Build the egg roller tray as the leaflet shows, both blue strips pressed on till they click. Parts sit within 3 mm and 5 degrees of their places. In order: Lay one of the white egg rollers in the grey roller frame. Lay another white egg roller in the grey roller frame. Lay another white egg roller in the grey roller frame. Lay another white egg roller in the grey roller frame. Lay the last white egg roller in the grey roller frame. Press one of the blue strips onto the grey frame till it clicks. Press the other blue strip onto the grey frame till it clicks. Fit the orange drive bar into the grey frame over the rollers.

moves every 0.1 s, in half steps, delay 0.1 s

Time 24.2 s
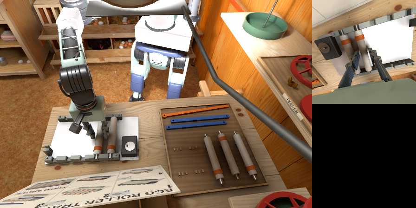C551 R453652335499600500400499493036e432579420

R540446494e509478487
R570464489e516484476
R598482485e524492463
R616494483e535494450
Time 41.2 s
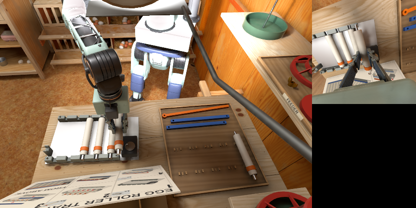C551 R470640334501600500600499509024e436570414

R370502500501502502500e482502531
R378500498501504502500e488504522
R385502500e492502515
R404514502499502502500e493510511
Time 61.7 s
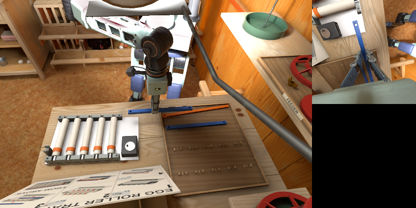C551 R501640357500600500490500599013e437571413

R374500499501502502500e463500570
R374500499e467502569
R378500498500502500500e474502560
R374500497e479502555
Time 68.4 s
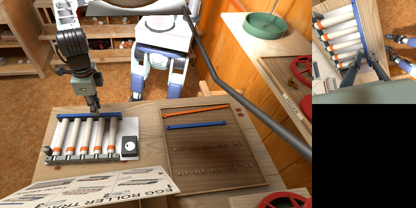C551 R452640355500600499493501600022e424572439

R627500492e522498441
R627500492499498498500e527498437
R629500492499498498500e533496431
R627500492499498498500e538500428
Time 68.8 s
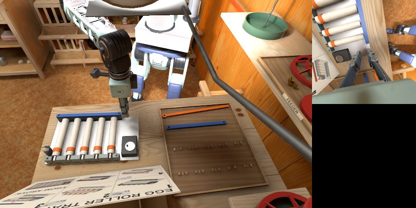C551 R480640353499600500491500600022e429570427

R627500492499498498500e544500426
R627500492501498498500e555496420
R627500492501496498500e561500421
R629500492e572502420
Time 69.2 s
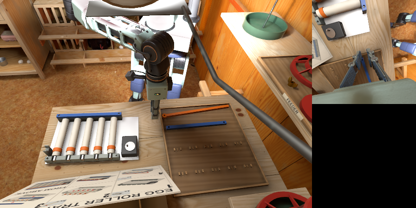C551 R508640351500600500490500599022e439570410

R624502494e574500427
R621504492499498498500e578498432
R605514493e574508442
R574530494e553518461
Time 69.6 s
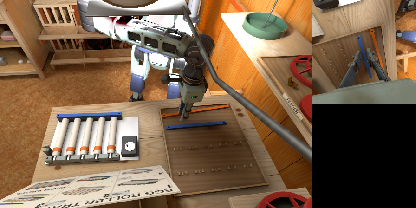C551 R535640350500600500488500599022e456569394

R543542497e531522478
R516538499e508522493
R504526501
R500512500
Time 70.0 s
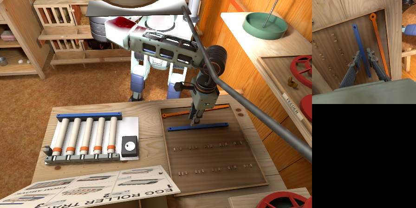C551 R543648350500600500488500599022e464573388

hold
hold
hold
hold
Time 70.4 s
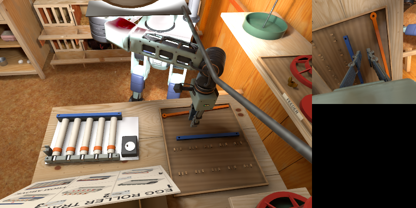C551 R543649350500600500488500599022e464574388

R505500490
R514500479500502500500
R528502462
R535506452501502502500e549506475
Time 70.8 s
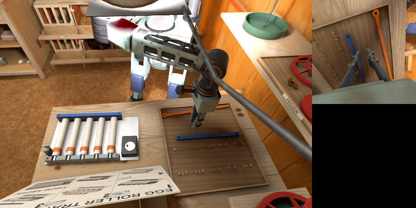C551 R545649346500600500489500599022e466574387

R530516455e544512478
R522526468498502501500e533520484
R510526484
R503524497
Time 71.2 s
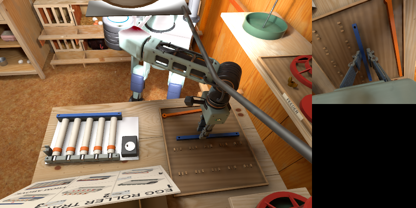C551 R551653338500600500490500600022e475576382

R501514502
hold
hold
hold
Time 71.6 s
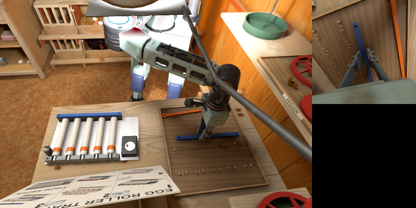C551 R551654337500600499490501600022e475577382

hold
hold
R500490500
R501484498
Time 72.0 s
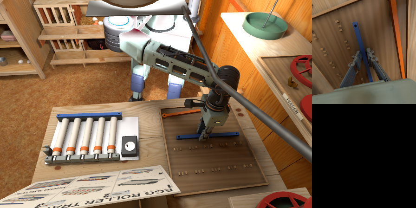C551 R551655338500600500490500600022e475578382

R505488494500502500500
R506498494
R505506496
R501510498
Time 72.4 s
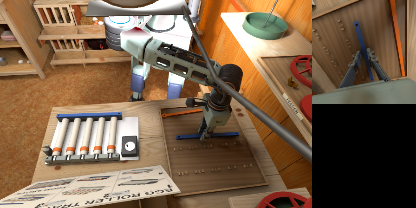C551 R552653337500600500491500600022e476577381

R499508498
R498506501
hold
R500502500
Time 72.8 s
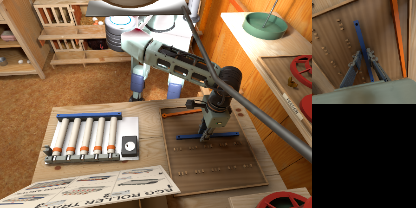C551 R552655337500600500491500600022e477577381

hold
hold
R500500500500500500478
hold
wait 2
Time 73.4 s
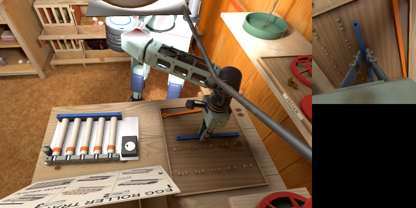C551 R553655337500600500491500600014e477577381

hold
hold
hold
hold
R498486501
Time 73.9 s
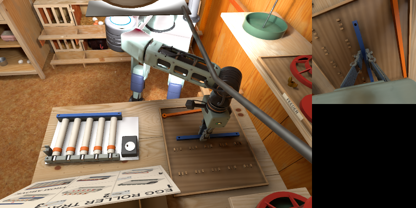C551 R552655337500600500491500600013e477577381

R498468501e498490501
R491444499e491476505
R477432494e482466510
R449442491e467474516
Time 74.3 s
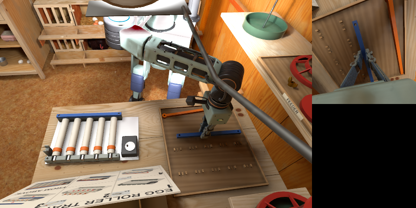C551 R552649337500600499491501600013e476574382

R419462483e449482526
R395484478e439490533
R380496476500502500500e435498539
R373502474e434504543
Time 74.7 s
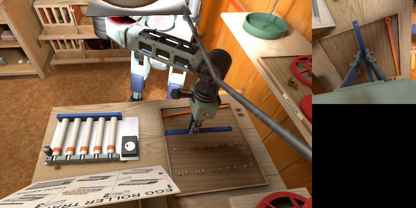C551 R536640333500600499491501600013e465570387

R375500474e443504540
R375500474501502502500e450502541
R373502474e455502539
R371502475e462500535
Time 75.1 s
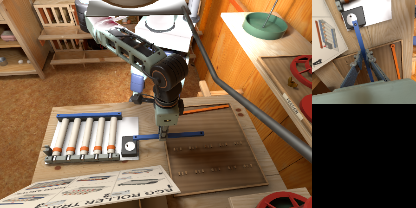C551 R508640328501600500492500600013e452571396

R373500474e470500530
R373500474e476500524
R375500474501502502500e483502520
R373500474e490504509
